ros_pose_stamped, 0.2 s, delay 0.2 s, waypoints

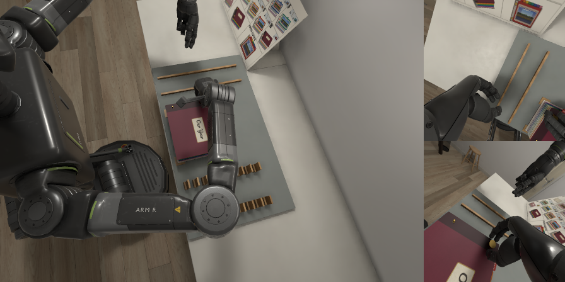R 487 3 880, -1 0 -100, 18 98 0, 25, tips 15 26 124, 24 66 125, 6 66 125, -10 40 66, -21 40 59. L 519 201 947, -44 -59 -67, -42 -53 74, 15, tips 15 -32 125, 24 -62 126, 6 -62 126, -10 -41 66, -21 -40 59. Base. Camera 292 -346 1592, 22 25 -94, 90 -42 9
right_pose: {position: {x: 0.4867, y: 0.0031, z: 0.8805}, orientation: {x: -0.092, y: -0.996, z: 0.001, w: 0.003}}
right_gripper: {position: 0.0248}
right_thumb: {thumb_x: 0.0148, thumb_y: 0.0265, thumb_z: 0.1244}
right_index: {index_x: 0.0239, index_y: 0.0664, index_z: 0.1254}
right_middle: {middle_x: 0.0062, middle_y: 0.0661, middle_z: 0.1253}
right_ring: {ring_x: -0.0099, ring_y: 0.0398, ring_z: 0.0658}
right_little: {little_x: -0.0210, little_y: 0.0396, little_z: 0.0592}
left_pose: {position: {x: 0.5194, y: 0.2006, z: 0.9474}, orientation: {x: 0.865, y: -0.298, z: -0.124, w: 0.385}}
left_gripper: {position: 0.0149}
left_thumb: {thumb_x: 0.0147, thumb_y: -0.0320, thumb_z: 0.1248}
left_index: {index_x: 0.0239, index_y: -0.0621, index_z: 0.1256}
left_middle: {middle_x: 0.0064, middle_y: -0.0617, middle_z: 0.1258}
left_ring: {ring_x: -0.0099, ring_y: -0.0406, ring_z: 0.0656}
left_little: {little_x: -0.0210, little_y: -0.0395, little_z: 0.0591}
base: {forward: 0.0000, left: 0.0000, turn_left: 0.000}

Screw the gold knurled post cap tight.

right_pose: {position: {x: 0.4866, y: 0.0030, z: 0.8807}, orientation: {x: -0.102, y: -0.995, z: 0.001, w: 0.003}}
right_gripper: {position: 0.0159}
right_thumb: {thumb_x: 0.0148, thumb_y: 0.0315, thumb_z: 0.1244}
right_index: {index_x: 0.0239, index_y: 0.0613, index_z: 0.1254}
right_middle: {middle_x: 0.0062, middle_y: 0.0610, middle_z: 0.1253}
right_ring: {ring_x: -0.0100, ring_y: 0.0407, ring_z: 0.0650}
right_little: {little_x: -0.0215, little_y: 0.0396, little_z: 0.0586}
left_pose: {position: {x: 0.5192, y: 0.2004, z: 0.9475}, orientation: {x: 0.865, y: -0.298, z: -0.125, w: 0.384}}
left_gripper: {position: 0.0153}
left_thumb: {thumb_x: 0.0147, thumb_y: -0.0321, thumb_z: 0.1248}
left_index: {index_x: 0.0238, index_y: -0.0614, index_z: 0.1260}
left_middle: {middle_x: 0.0064, middle_y: -0.0615, middle_z: 0.1256}
left_ring: {ring_x: -0.0099, ring_y: -0.0406, ring_z: 0.0651}
left_little: {little_x: -0.0215, little_y: -0.0395, little_z: 0.0585}
base: {forward: 0.0000, left: -0.0001, turn_left: 0.000}
